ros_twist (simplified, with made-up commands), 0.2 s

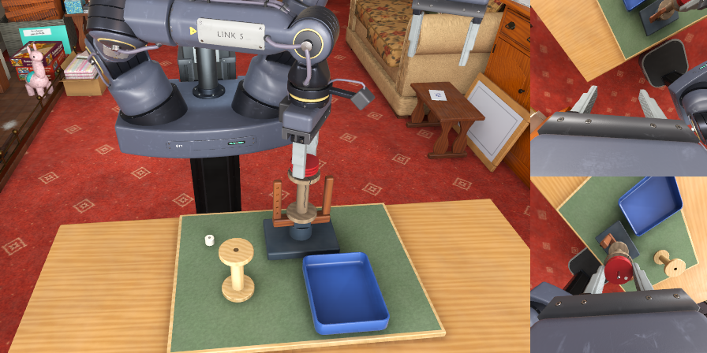R 473 165 204, 0 0 -100, 86 -51 0, 47. L 390 409 357, 0 0 -100, -57 -82 0, 76. Base. Camera 1091 20 642, -80 10 -60, 12 99 0

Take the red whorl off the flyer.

right_twist: {linear: {x: 0.000, y: 0.001, z: 0.025}, angular: {x: 0.00, y: 0.00, z: 0.00}}
right_gripper: {position: 0.038}
left_twist: {linear: {x: 0.000, y: 0.000, z: 0.000}, angular: {x: 0.00, y: 0.00, z: 0.00}}
left_gripper: {position: 0.076}
cmd_vel: {linear: {x: 0.000, y: 0.000}, angular: {z: 0.00}}
